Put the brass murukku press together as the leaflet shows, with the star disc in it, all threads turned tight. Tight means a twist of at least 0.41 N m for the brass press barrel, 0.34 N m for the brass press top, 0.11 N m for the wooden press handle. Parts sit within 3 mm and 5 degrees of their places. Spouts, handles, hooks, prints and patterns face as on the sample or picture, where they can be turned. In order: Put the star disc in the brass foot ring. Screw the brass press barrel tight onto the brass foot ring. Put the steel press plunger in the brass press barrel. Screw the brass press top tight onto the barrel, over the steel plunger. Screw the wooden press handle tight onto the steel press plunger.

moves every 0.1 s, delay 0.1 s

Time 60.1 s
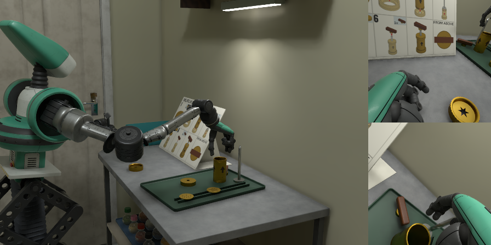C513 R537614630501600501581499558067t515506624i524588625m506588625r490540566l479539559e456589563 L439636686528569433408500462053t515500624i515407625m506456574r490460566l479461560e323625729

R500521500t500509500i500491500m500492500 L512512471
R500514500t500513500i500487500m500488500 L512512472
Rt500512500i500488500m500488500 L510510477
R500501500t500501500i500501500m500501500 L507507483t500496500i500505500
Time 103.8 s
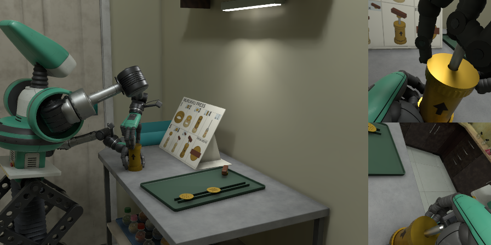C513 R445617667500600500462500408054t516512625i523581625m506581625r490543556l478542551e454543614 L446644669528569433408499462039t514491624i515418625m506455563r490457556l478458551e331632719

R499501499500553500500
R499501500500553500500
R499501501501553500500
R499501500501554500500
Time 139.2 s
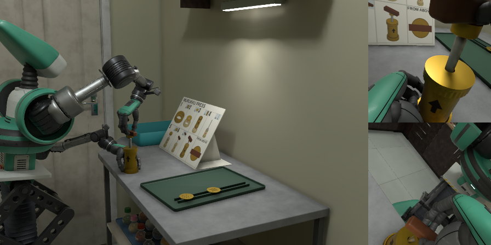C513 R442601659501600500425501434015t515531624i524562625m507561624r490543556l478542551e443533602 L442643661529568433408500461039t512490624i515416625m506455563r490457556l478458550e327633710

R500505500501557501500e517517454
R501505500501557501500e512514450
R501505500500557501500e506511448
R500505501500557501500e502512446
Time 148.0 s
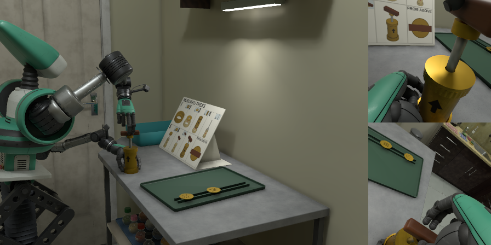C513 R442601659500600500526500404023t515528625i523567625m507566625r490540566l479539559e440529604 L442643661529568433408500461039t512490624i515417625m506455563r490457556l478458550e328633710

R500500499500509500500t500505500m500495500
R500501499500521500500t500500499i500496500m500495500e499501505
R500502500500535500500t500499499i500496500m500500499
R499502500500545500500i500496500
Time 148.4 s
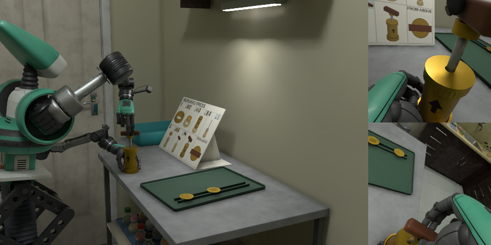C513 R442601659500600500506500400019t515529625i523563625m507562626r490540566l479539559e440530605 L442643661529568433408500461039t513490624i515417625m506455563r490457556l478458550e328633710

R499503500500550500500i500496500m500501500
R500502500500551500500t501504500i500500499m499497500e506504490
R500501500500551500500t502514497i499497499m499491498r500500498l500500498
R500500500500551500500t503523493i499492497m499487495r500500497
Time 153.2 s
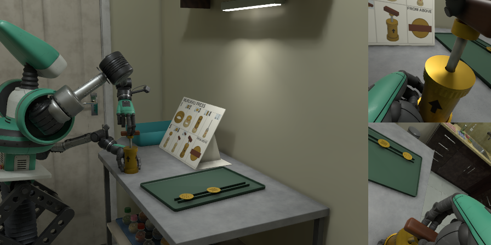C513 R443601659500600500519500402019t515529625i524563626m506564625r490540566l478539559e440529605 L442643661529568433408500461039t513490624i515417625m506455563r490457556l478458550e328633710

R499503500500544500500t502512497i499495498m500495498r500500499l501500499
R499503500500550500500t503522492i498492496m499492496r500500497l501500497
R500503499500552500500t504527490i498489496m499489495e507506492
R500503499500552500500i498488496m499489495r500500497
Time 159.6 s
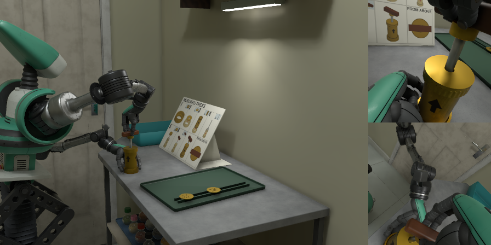C513 R442602660500600499453501588015t514531624i523561625m506562625r490541557l479541551e446542558 L442643661529568433408500461043t512492624i515413626m506455563r490457556l478458550e327633710

R501502500501538500500t501512496i499494498m500493497l500500501 L496493513499500500500t503493501i500499500m500502511r500503511l501503509
R500500500501519500500t501500500i499500500m499500500r501500500 L493487519497501499500t503488501
R500497500500504499500t500499500i500501500m499501500e500503498 L493482518493501498500t502488500i500499500
R500493500500496499500t500499500i500502500m499502500e503508499 L496479512488501496500t501491500
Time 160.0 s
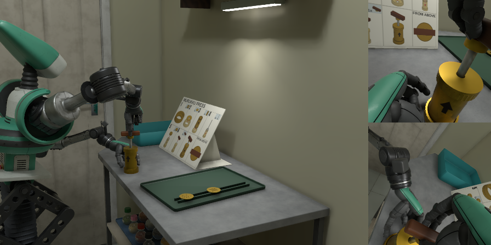C513 R442602660499600500486500599018t514529624i523561625m506563625r490541557l478541552e442539554 L439639666529566431408500461035t515485625i515413626m506457572r490460565l479461558e325632713

R501488500500488500500t500499500i500502500m500502500e505508501 L498478506485500494500t500492500m500500501
R500483500500480500500t500498500i500503500m500503500 L498477504483500493500t500492500i500499500
R500486500500468500500t500494500i500508500m500506500r500499502l501499502 L498477503483500492500t500498499i500505500r500500499
R500494500499455500500t501495500r499499506l500499504 L498479503483500493500t501489497i501518499m500500497r500500497l500499498
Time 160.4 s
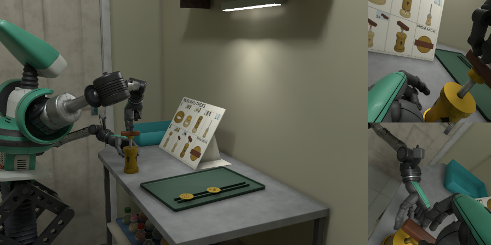C513 R442596660500600500465500594022t514527624i523564625m506566625r491541557l478541552e444542554 L439629669534546418408499462026t515476625i515412626m506457574r490460566l479461559e320630716

R500499500499446500500i501505500m501504500 L500478503483500493500t500498500i500503500m500499500r500499500l501500500
R500500500500443500500 L501478502483500493500i500503500m500500501r500500501l500500501
R499500500500443500500r500500502l500500502 L502479495486500494500i499503500
R499500500500444500500r500500502e505498551 L505482486491500496500i500512499
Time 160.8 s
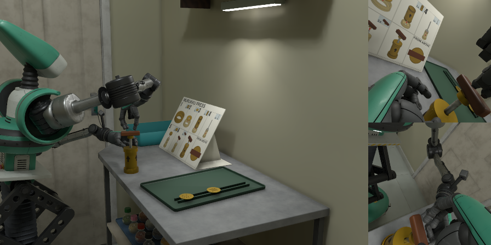C513 R442596660500600500409500542032t515523624i524571625m506570625r490540563l478540556e451546569 L439619669538521410408499461019t515473624i515419626m506456574r490460566l479461560e317630715

R499500500500444500500r500500502l500500502 L507487482495500498500i500512500
R500500499499443500500r500500502e497497547 L506492485t501493498i501506499m500500499r500500499l501500499
R500501499499443499500 L503496490t502483495i502513497m500500497r500500497l501500497
R500500500499444499500e490490538 L501499496t500501500i500502500m499500500r500499500l501500500
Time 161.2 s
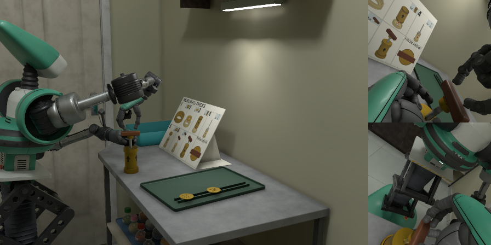C513 R442596659499600501408500461033t515523624i524571625m507570625r490540565l478540558e452546589 L442614663538514409408499461011t515470624i516432625m506457574r490460566l479461560e321633711

R500500501499444498500l501499501e481473533 Lt500497499i500507499m500500499r500500499l500500499
R500499500500443498500e475462527 Lt500492497i501512496m500500498r500499498l500499498
R501499499500443498500e473461518 Lt500506501i499498501m500500501r500500501l500500501
R501499499499443499500e477468508 Lt499509502
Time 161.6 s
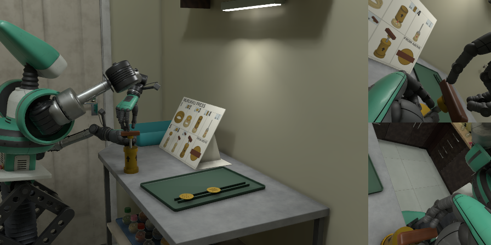C513 R442596660499600501467501406033t515523624i524571625m507570625r490540566l479539559e445537603 L442613662538514409408499461000t516461621i517444622m506457572r490459564l479460557e322634710

R501500499499456499500 Li498489503l500500502
R501499499499478499500 Li499496501l500500501
hold
R500500500500500500500
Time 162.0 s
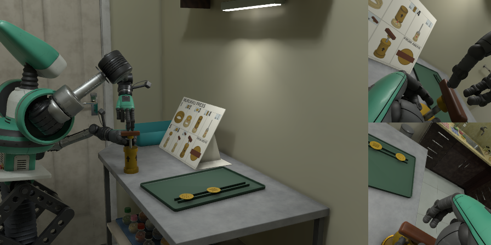C513 R442596659500600500517500401033t515523624i524571625m507570625r490540566l479539559e439529604 L442614662538514409408499461012t515473624i515434626m506457574r490460566l479461560e321634710

hold
hold
R500506500500499500500
R500512500500498500500t500502500i500497500m500497500
R500513500500497500500t500504500i500494500m500495500
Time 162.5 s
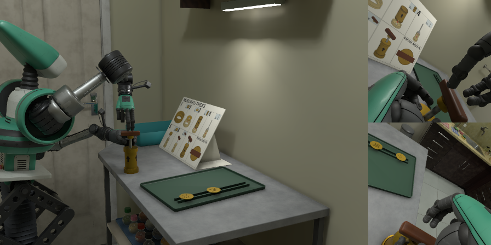C513 R442597659500600500517500401033t515523624i524571625m507570625r490540566l479539559e440529604 L442613662538514409408499461013t515473624i515434626m506457574r490460566l479461560e321634710

R500510500m500495500e500501502
R500506500t500504500i500494500m500495500
R500502500501501500500t500503500i500494500m500495500
R500500500500511500500t500503500i500494500m500495500
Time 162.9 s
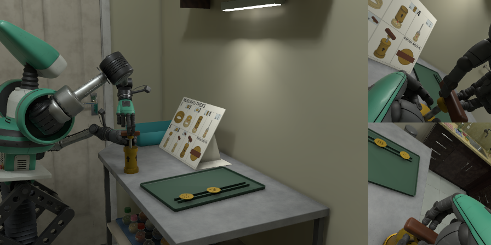C513 R443601659500600500520500402023t515527624i524565626m507565625r490540566l479539559e440530605 L442614662538514409408499461013t515473624i515434626m506457574r490460566l479461560e321634710

R500500500500524500500t500503501i500494500m500494500
R500502500500539500500t500505499i499496499m500496499
R499503500501550500500t502520493i498491496m499490495r500501498l500500498e505506498
R500503500500555500500t505534485i497485493m498484491r500500497
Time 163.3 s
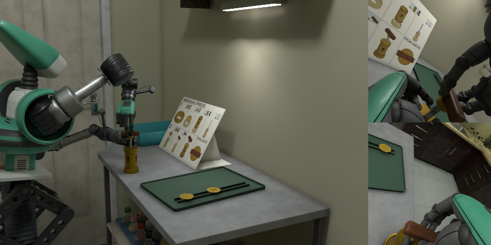C513 R442601659500600500487500401018t514528625i524560626m507562626r490540566l479539559e441532606 L442614662538515409408499461013t515473624i515434626m506457574r490460566l479461560e321634710

R500503501500556500500t506537482i497483492m498482490l501500497
R500503501501556501500t506537483i496481492m499481490r500500497
R500503500501556500500r500500497l501501498e514509464
R500503500501557500500t505536483m501481491l501500498e515513455
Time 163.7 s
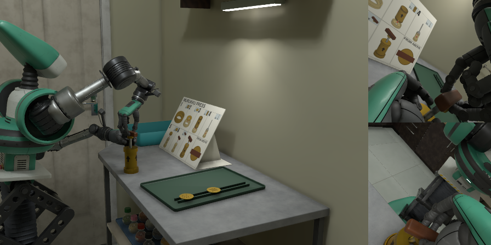C513 R442602659500600500419500441015t515531624i524560625m504561625r490540563l479539556e444534600 L442614662538514409408499461013t515473624i515434626m506457574r490460566l479461560e321634710

R501504501501557501500r500500497l500500498e513515450
R501504501501556501500e507512447
R501504500501553500500r500501497l500500498e502510450
R501504500500534500500e500508467
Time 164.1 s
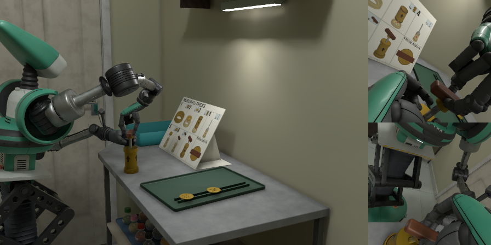C513 R442602660500600500402500519014t515531624i522560625m508561625r490540560l479539554e449538580 L442613662538515409408499461013t515473624i515434626m506457574r490460566l479461560e321634710

hold
R501504501500502500500r499501498l500501499
hold
R501504500501500500500
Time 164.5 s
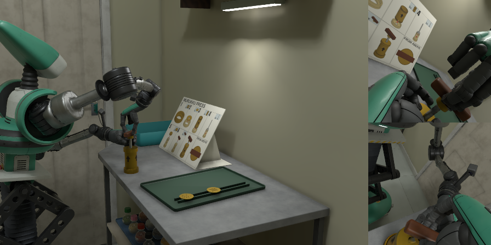C513 R442602660500600499412500548014t514531624i522559625m508561625r490541558l479540553e449540572 L442614662538515409408499461013t515473624i515434626m506457574r490460566l479461560e321634710

Rr500502499l500501499 Lt500497500i500504500
R501505500 L501500499t500495500i500506500
L502500498i500506500
R501506500 L502500497t500496500i501507499
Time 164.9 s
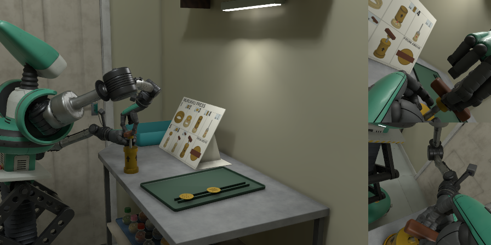C513 R442602660499600500412499548014t514531624i522559625m508561625r490543556l478541551e449540571 L442613662538515409408499461009t515471624i515436626m506457574r490460566l479461560e322634710

R501508500 Lt500497500i501507499
R501509500 Lt500497500i500502499
R501510500500501499500 Lt500496500i500501500
R501511500499509500500 Lt500496500
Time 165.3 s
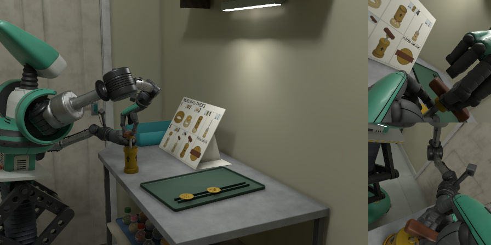C513 R442602660500600500412499548014t515531624i522560625m508561625r490543556l478541551e449540571 L442613661538515409408500461003t515467624i516441626m506457574r490460566l479461560e322634710

R502511500499520500500e500508483 Lt500496500
R502512499499534500500e498512470 Lt500496500
R502512499500545500500e494512462 Lt500496500
R502512499500547500500e490503468 Lt500497499i501507498
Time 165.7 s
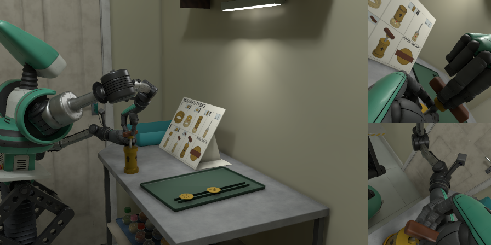C513 R442602660500600500430500571014t513531624i522559625m508561625r490543556l478541551e448542564 L442613661538514409408500461000t515463624i515439626m506457574r490460566l479461560e322634710

R502512500500542500500e488493479 Lt501488495i503518494m500500498r500500498l500500498
R503511500500526500500 Lt503480491i505527489m500500497r500500497
R503511500500510500500 Lt503478490i506529487m500500497l501500497
Lt503479491m500500497r500500497l501499497
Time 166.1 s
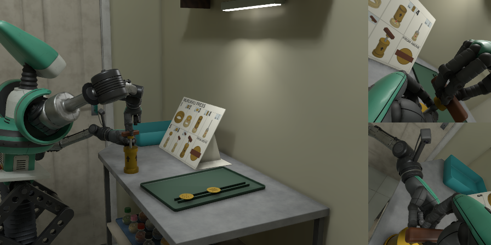C513 R441602660500600501478499598014t507531623i522557624m509563625r490543556l478541551e443540554 L442613661538514409408500461000t515460623i515440626m506457573r490460565l479461558e322634710

Lm500500497r500500497
Lt502483493i504523491l500500498
R503509499499498500500 Lt501494498i502509498m500500501r500500501l500501501
R503506499499497501500t509529489i499487495m497484493 Lt500501500i500499500
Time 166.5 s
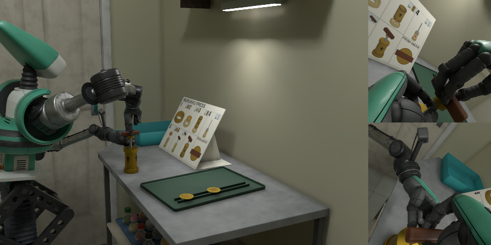C513 R441602660500600501480499598014t507531623i521556624m509563625r490543556l478541551e443540554 L442613661538514409408500462000t515460623i515440626m506456569r490460561l479460555e322634710

R503504499499496501500t503512497i500495498m498493498 L500500504t500501500i500499500
R503503499499495500500t499500500i499500500m501500500 L498500509t500502500i499499500r500500501
R502502499t499499500i499501500m500501500 L494500517t500502500i499499500
R501500500t500499500i499501500m501502500 L490500524t500506500i499496499l500500501
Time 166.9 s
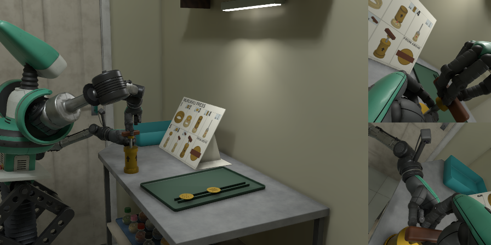C513 R442602660499600501475499597016t508530623i522558625m509563625r490543556l478541551e444541554 L441613663538515409408499461000t515461624i515438626m506456571r490460563l479461557e321634711

R501496500t500498500i500502500m500502500 L488500528t500512501i500491499m500500502r500500502
R501491500t501496500i500506500m500505500r500500501l500500501 L489500527t500516501i500488499l500500502
R500482499t504491501i501514500m500510500r500498504l500500503 L492500521t500513501m500500502
R500474499t506491501i502514500r500499503l500499503 L494500513t500508500i500495500r500500501
